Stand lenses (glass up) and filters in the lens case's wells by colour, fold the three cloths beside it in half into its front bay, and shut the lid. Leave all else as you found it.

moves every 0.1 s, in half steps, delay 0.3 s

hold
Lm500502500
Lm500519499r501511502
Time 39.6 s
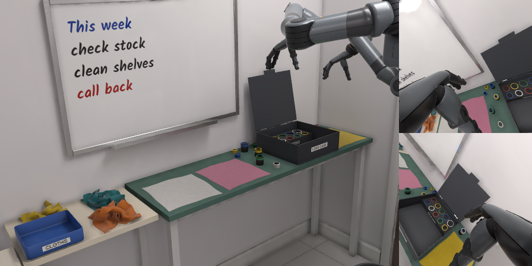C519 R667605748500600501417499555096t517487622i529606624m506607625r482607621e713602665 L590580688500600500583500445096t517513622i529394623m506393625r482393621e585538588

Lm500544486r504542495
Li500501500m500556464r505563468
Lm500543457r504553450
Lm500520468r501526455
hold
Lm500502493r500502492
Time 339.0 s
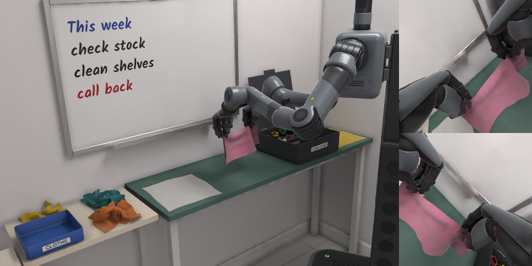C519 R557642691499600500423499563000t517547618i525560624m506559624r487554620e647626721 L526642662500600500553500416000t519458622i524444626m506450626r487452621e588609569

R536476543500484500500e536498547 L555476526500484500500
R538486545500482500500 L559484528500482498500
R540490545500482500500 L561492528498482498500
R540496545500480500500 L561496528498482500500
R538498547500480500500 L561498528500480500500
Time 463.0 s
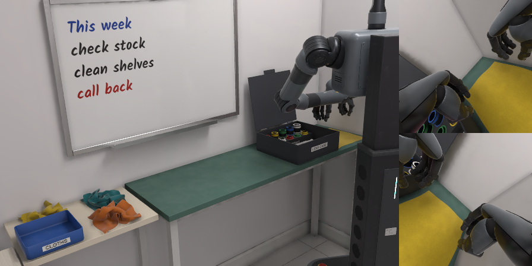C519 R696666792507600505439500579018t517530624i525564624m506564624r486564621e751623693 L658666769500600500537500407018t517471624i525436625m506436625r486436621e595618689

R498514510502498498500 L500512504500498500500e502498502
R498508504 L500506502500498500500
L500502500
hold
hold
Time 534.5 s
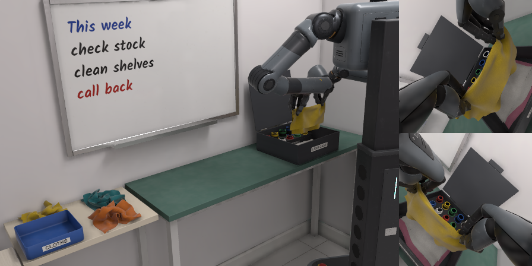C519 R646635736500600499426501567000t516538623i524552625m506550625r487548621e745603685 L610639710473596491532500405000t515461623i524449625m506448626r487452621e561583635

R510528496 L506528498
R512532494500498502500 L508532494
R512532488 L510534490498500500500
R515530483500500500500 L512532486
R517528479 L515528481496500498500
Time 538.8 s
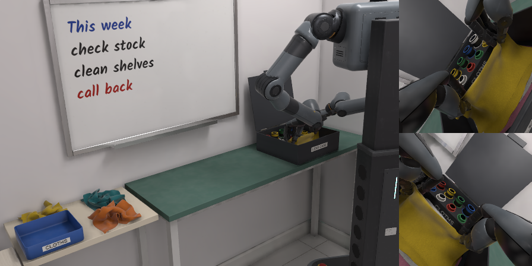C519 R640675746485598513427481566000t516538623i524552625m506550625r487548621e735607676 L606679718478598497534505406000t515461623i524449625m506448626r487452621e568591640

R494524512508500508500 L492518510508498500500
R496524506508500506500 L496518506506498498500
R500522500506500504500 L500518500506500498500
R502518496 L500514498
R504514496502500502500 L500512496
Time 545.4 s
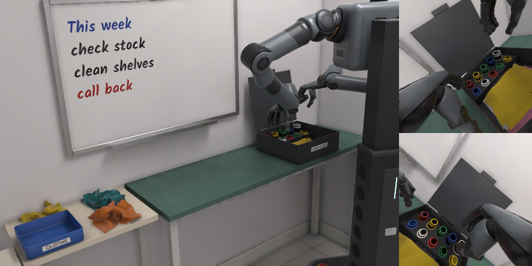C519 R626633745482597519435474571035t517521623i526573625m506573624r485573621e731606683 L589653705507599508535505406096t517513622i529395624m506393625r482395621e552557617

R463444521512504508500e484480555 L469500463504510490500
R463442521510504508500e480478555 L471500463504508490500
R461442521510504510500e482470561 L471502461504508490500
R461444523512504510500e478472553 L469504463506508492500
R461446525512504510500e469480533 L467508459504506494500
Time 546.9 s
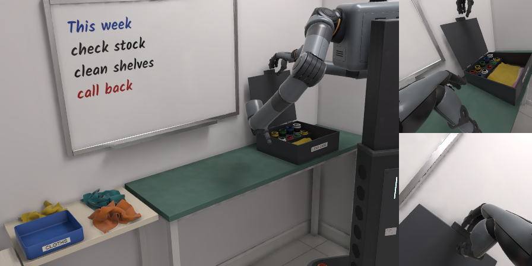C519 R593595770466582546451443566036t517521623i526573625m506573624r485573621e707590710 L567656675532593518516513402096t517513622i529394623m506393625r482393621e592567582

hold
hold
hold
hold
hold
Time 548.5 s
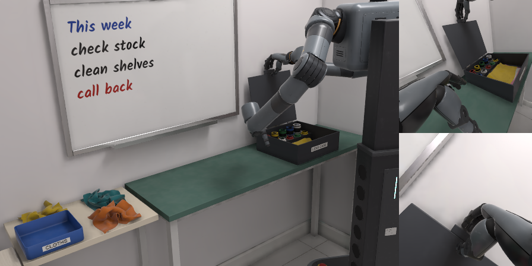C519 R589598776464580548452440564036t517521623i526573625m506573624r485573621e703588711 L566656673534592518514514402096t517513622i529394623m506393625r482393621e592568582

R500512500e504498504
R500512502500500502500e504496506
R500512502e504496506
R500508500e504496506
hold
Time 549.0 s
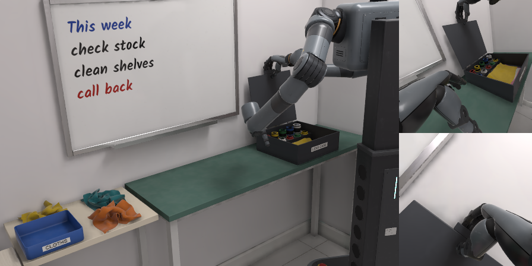C519 R589601776464580549452440564036t517521623i526573625m506573624r485574621e703587712 L566656673534592518514514402096t517513622i529394623m506393625r482393621e592568582

hold
L500500500
hold
R502496500500500498500t500505500i500495500m500496500r500496500
R504488498496500496500
R506486494i500495500m500496500r500496500
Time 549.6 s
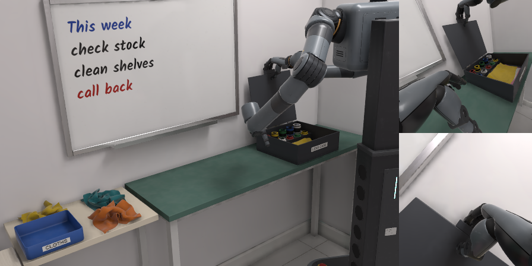C519 R589602776464580548453439564036t517521623i526573625m506573624r485573621e704587713 L566656673534592518514514402096t517513622i529394623m506393625r482393621e592568582

R512490486498500498500t500504500i500501500m500496500r500502500
R517494479t500501500i500499500m500498500r500501500
R521496475t500507499i500495499r500499500
R523496471t501516495i499488497m500496498
R525496465t503525491i499484495m500494497r500497499
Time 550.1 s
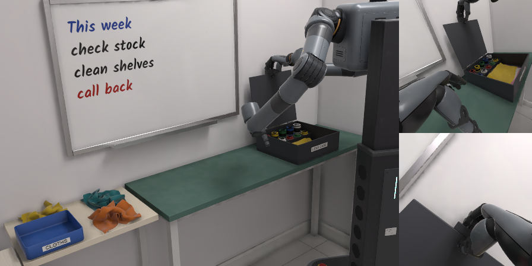C519 R591600773465581547451442565025t517527623i526569625m506568624r485571621e706587713 L566656673534592518514514402096t517513622i529394623m506393625r482393621e592568582

R529498461t502518493i499489496m500495498r500497499
R534500457t501507498i499493498m500497500r500498500
R538500451t500498501i500495499m500499501r500500501e539518485
R540504447t500497502i500496500m500500501e541518483
R542508447t499496502i500498500m500500501r500499500e541520477
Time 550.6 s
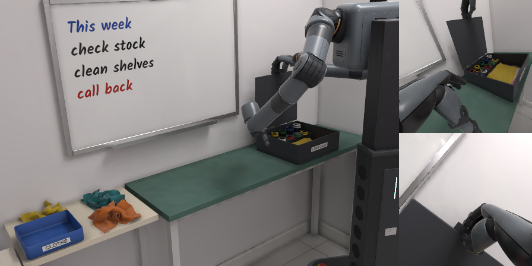C519 R598599763465581547451442565003t518542619i525560623m506563622r486567620e714592710 L566656673535592518514514402096t517513622i529394623m506393625r482393621e592568582

R542512447500500500500t499496502i500500501r500499500e541520473
R542516445502500502500t499496502e543520472
R542520443504500502500t500496501i500503500m500501500e547518468
R542524443504500502500t500493502i501506501m500503501r500498500e547518464
R542528443506500504500e549514462
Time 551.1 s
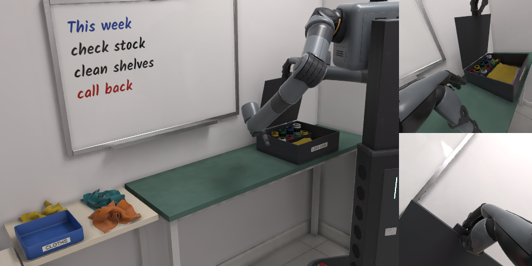C519 R610602747464580548452440564009t517535622i525559624m506562624r486567621e725598703 L566656673535592518514514402096t517513622i529394623m506393625r482393621e592568582

R534526455506500504500t500495501e539510469
R515516479i500501500e519504485
Re502502498
hold
hold
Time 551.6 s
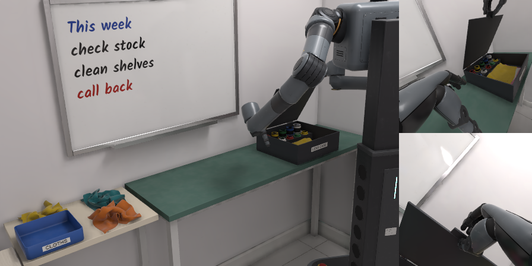C519 R618607736462577551454437562021t517528624i525565625m506565625r486565621e736601695 L566656673534592518514514402096t517513622i529394623m506393625r482393621e592568582

R500498500
Rt500502499
hold
R500500500
R504504494
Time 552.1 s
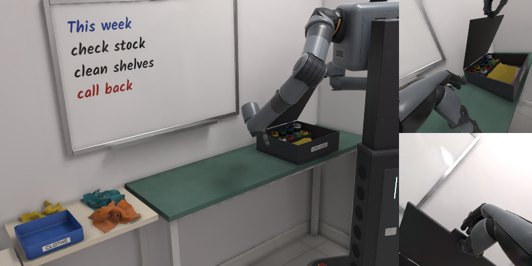C519 R618607737462578551454437562021t517527624i525565624m506565625r486565621e736601695 L566656673534592518514514402096t517513622i529394623m506393625r482393621e592568582

R511510486500500502500t500502500
R517518477502500504500t500502500
R523524469506500504500
R527532463508500506500
R529538461510500506500
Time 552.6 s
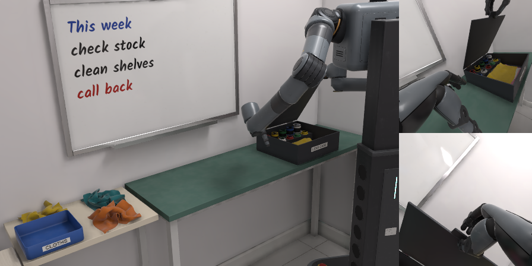C519 R621610733461576552455435561020t517529623i525565624m506565625r486565621e739602693 L566656673534592518514514402096t517513622i529394623m506393625r482393621e592568582

R532544459512500508500e535496481
R530548459512500508500t500501500e533494485
R529552461512500508500e524496487
R527554463512500508500
R525558465512500508500
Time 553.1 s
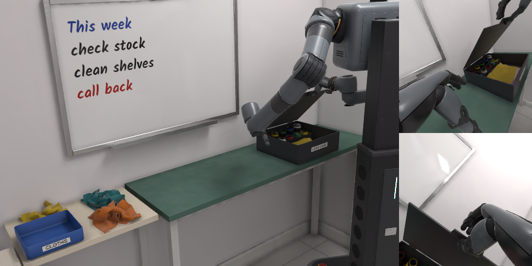C519 R629621722456568559460427554020t517529623i525565624m506565625r486565621e748601687 L566656673534592518514514402096t517513622i529394623m506393625r482393621e592568582

R523560467512500508500
R521560471510500508500
R519558475510500508500
R515554477510500508500
R513550480508500506500
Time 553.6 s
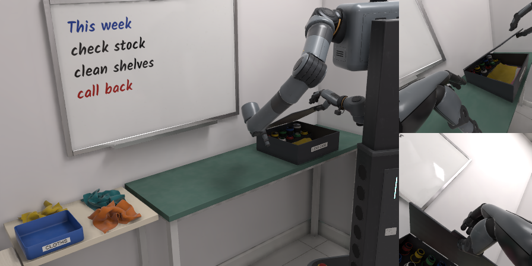C519 R635637714451557566466418546020t517528624i525565624m506565625r486565621e751602684 L566656673534592518514514402096t517513622i529394623m506393625r482393621e592568582

R511546484506500504500t501502500
R509540486506500504500
R506534490504500502500
R504526492504500502500
R504516496
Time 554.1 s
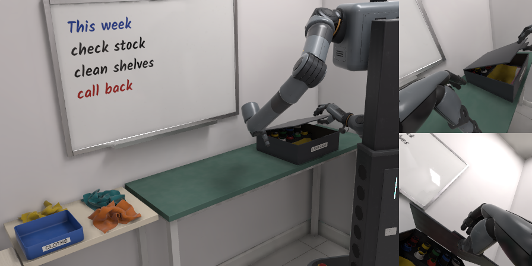C519 R638649709448549570471413540020t517528624i525565624m506565625r486565621e746604682 L566656673534592518514514402096t517513622i529394623m506393625r482393621e592568582

R502506498
hold
hold
R500500500
R500504498
R502508498502498502500t500503499
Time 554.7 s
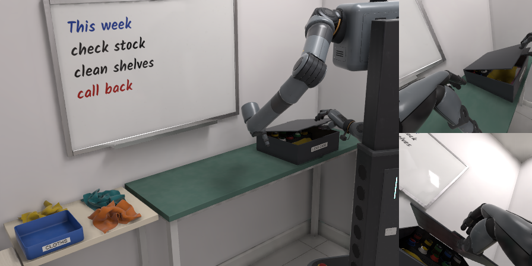C519 R639652708448548571472412539020t517528624i525565624m506565625r486565621e744604681 L566656673534592518514514402096t517513622i529394623m506393625r482393621e592568582

R502512496
R502512496
R502512496
R502510498502500502500
R502510498t500501499
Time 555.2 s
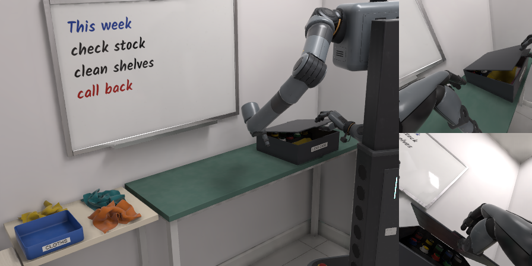C519 R639655708447547571472412538019t517529623i525565624m506565625r486565621e743605681 L566656673534592518514514402096t517513622i529394623m506393625r482393621e592568582

R502510498
R502512496502500500500
R502512496
R502510496502500502500
R502510498t500502500
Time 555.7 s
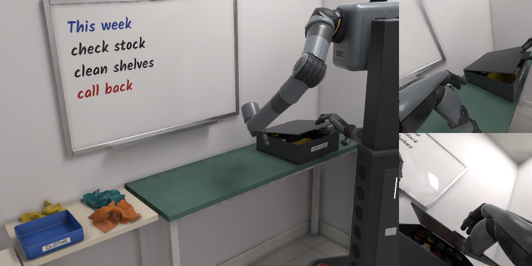C519 R639657707446545571473411536020t517529623i525565624m506565625r486565621e741606680 L566656673534592518514514402096t517513622i529394623m506393625r482393621e592568582

R502512498
R500512498
R500510498502500502500t501502500
R502510498
R502510498
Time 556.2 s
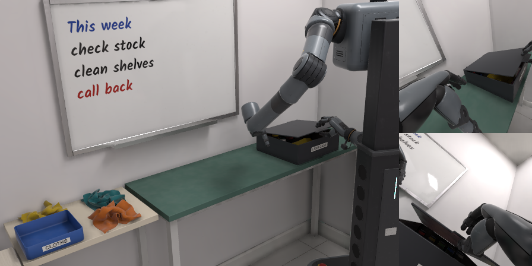C519 R640660707446544572474410535020t517529623i525565624m506565625r486565621e738606679 L566656673534592518514514402096t517513622i529394623m506393625r482393621e592568582

R500512498502500500500
R500512498
R500510498
R502510498500502502500
R502512498t500502500
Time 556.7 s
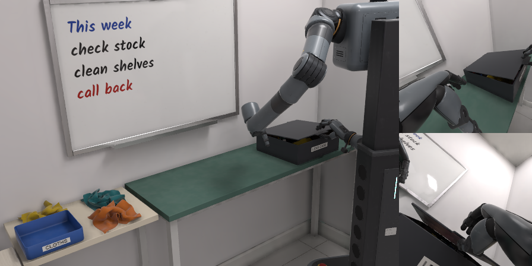C519 R640664707445542573475409533020t517529623i525565624m506565625r486565621e735607678 L566656673534592518514514402096t517513622i529394623m506393625r482393621e592568582

R500512498502500500500
R500510498
R502510500502500502500
R502510500
R500510498
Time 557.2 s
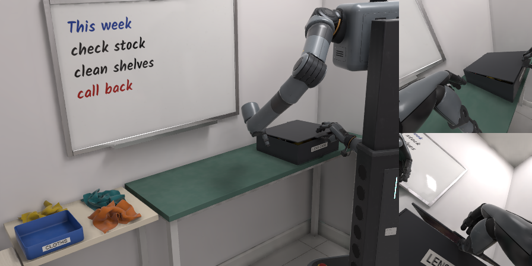C519 R640667706445540573476408532020t517529624i525565624m506565625r486565621e732608677 L566656673534592518514514402096t517513622i529394623m506393625r482393621e592568582

R500512498
R500512500502500500500t500501500
R500510500
R502512498
R500512498t500499500
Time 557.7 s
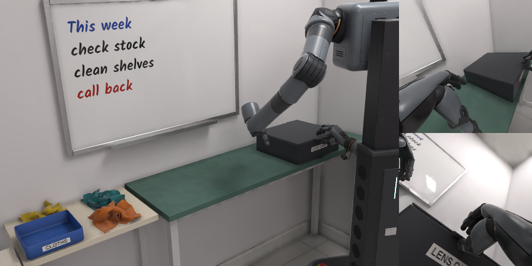C519 R640670706445538574477408531019t517530624i525565624m506565625r486565621e728608675 L566656673534592518514514402096t517513622i529394623m506393625r482393621e592568582

R500512500
R500512500500500502500
R500512500
R500510500
R500500500500500500500
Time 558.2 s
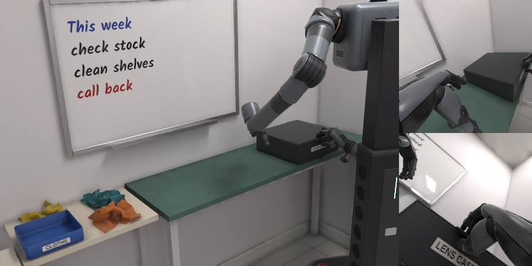C519 R640673706445538574478408531020t517529624i525565625m506565625r486565621e724608674 L566656673534592518514514402096t517513622i529394623m506393625r482393621e592568582

Ri500498500m500497499
Ri500497500
Rm500497499
hold
hold
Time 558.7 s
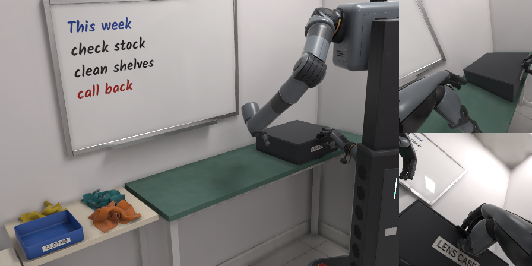C519 R640673706444537574478407531021t517529624i525566625m506566625r486566621e723608674 L566656673534592518514514402096t517513622i529394623m506393625r482393621e592568582

R500500500500500498500i500498499
R504498496t500494500i500504499m500503499r500506500
R508496488498500498500t500488500i501511499m500510499r499511500
R515492481496500496500t500484500i502518500m500518500r499512500
R517490473496500496500t500482500i502519501m500518501r499514501
R519488465494500494500t500481500i502518501m500519501r499516501
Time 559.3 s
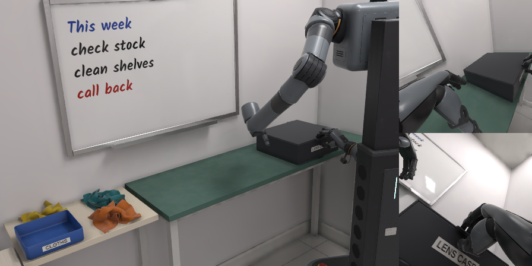C519 R641673705445539574477408531028t517524624i526569624m506569624r485570621e726608674 L566656673534592518514514402096t517513622i529394623m506393625r482393621e592568582

R519484461490500492500t500481500i502516500m500518500r498517500
R513478464486500489500t500482499i502516499m500518500r498521499
R505474470486500489500t500485498i501513499m500515500r499514499
R499470476486500491500i501509499r499509499
R495466482486500491500r500505500
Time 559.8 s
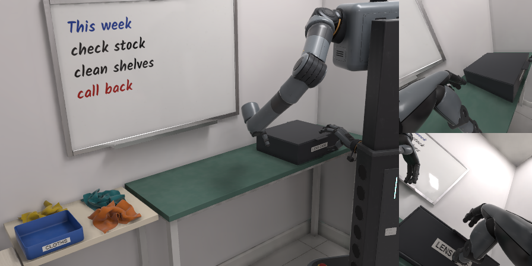C519 R646669696448548570471413539086t517496624i528597625m506598625r483595622e739607672 L566656673534592518514514402096t517513622i529394623m506393625r482393621e592568582

R491464486486500489500
R491466486486500489500
R493466484486500489500r500501500
R493466484486500489500
R491466484486500489500
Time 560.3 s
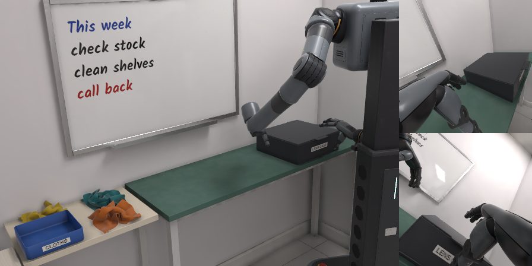C519 R644661690453561564463421549096t517487622i529606623m506607625r482607621e748605671 L566656673534592518514514402096t517513622i529394623m506393625r482393621e592568582

R491468484486500491500
R493472486488500492500
R494476490490500492500
R496482492492500496500
R498488496496500498500
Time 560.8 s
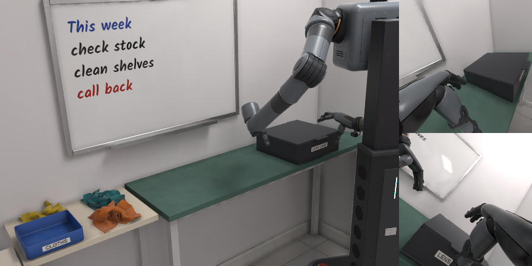C519 R642653686459573555456432559096t517487622i529606623m506607625r482607621e753604667 L566656673534592518514514402096t517513622i529394623m506393625r482393621e592568582

R498494498498500498500
hold
hold
hold
hold
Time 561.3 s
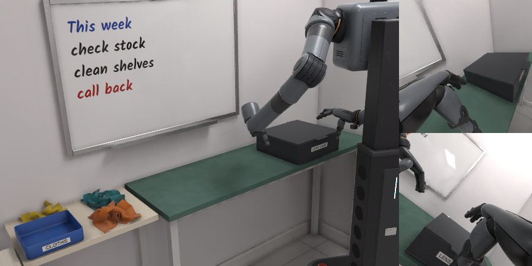C519 R641650684462578551453437562096t517487622i529606623m506607625r482607621e754603665 L566656673534592518514514402096t517513622i529394623m506393625r482393621e592568582

hold
hold
hold
hold
hold
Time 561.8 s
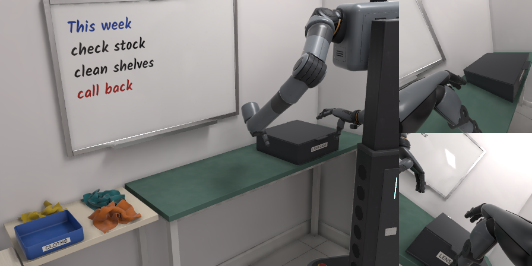C519 R641650684462578551453437562096t517487622i529606623m506607625r482607621e754603665 L566656673534592518514514402096t517513622i529394623m506393625r482393621e592568582

hold
hold
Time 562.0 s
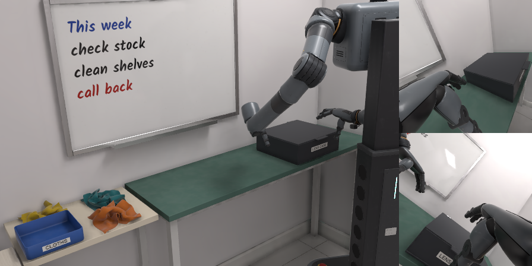C519 R641650684462578551453437562096t517487622i529606623m506607625r482607621e754603665 L566656673534592518514514402096t517513622i529394623m506393625r482393621e592568582

hold
hold
hold
hold
hold
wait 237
done
